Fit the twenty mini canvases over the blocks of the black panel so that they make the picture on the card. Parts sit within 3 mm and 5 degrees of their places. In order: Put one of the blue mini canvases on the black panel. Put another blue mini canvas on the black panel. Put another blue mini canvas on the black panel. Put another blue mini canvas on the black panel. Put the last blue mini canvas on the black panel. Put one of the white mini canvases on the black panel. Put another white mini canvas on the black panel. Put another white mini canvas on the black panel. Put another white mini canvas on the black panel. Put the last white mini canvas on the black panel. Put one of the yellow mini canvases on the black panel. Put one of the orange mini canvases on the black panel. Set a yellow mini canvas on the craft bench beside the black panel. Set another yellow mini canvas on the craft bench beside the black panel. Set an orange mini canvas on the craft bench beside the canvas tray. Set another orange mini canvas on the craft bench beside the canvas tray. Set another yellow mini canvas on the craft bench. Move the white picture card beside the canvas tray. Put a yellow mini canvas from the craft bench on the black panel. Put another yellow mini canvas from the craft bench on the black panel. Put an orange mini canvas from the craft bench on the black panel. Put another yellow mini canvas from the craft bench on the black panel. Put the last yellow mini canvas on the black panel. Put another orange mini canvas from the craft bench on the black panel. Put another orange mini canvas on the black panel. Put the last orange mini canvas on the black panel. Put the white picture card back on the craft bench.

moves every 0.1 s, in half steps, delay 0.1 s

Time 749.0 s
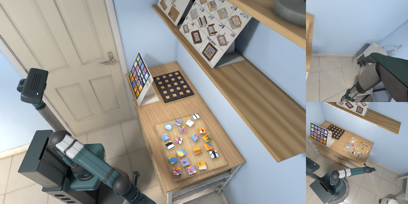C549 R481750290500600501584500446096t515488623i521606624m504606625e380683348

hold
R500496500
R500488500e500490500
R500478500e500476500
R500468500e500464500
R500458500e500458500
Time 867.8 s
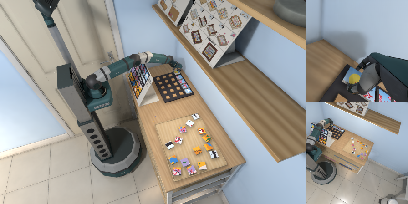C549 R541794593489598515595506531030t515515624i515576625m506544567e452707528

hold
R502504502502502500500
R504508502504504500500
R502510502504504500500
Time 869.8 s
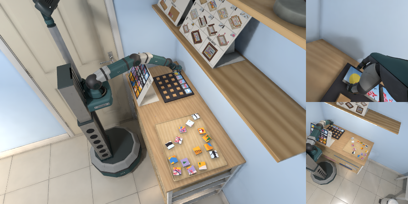C549 R541798592493598520596500529031t515515624i515578626m506544567e452706528

R500468498i500503500
R500460496t500499500i500503500m500500503
R501462492m500500505
R501476468502506500500i500501500m500500506
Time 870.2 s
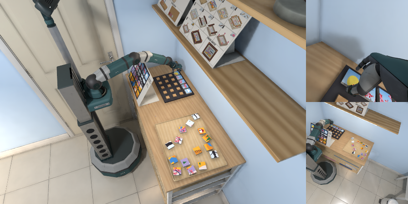C549 R542793592494598520596500529037t515511624i515581626m506544567e452702527

R506490438502510500500t501500500i500501500
R508498398502516500500m500500503
R511500374502520500500
R510500360504524500500
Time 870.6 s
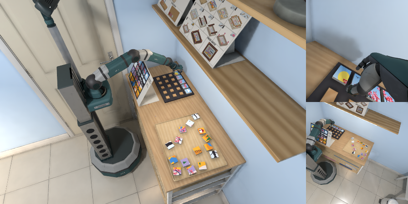C549 R543790581495598522597500522037t515511624i515583626m506544573e453693522

R510500358504524502500
R513500357502526502500
R513500355502526500500
R513500355502526500500
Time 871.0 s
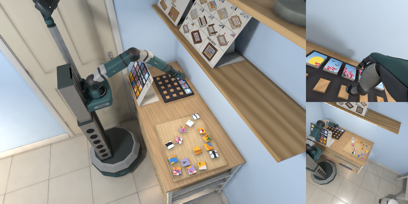C549 R545790552499597525600500505037t515511624i515583626m506544574e454682510

R513500357502526500500
R513502357502526500500
R513500355502528500500
R511500354502528500500
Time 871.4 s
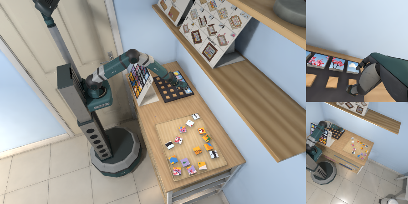C549 R547790524504596527599500486037t515511624i515583626m506544574e456677497

R511500354502528500500
R511500354502528498500
R513500355502528498500
R511500354502526498500
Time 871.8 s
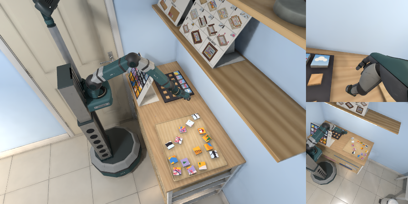C549 R550790495510596528594500467037t515511624i515583626m506544574e456676484

R511500354502526500500
R509502354502526498500
R508504358502526498500
R507512374502522498500
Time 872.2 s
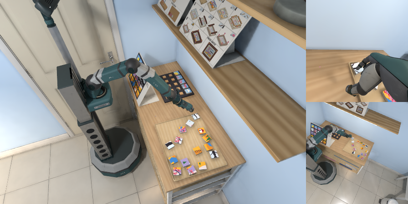C549 R553790466516595527586500450037t515511624i515583626m506544574e457678472

R506518398500518498500
R505522434500512498500
R501518466
R499510488
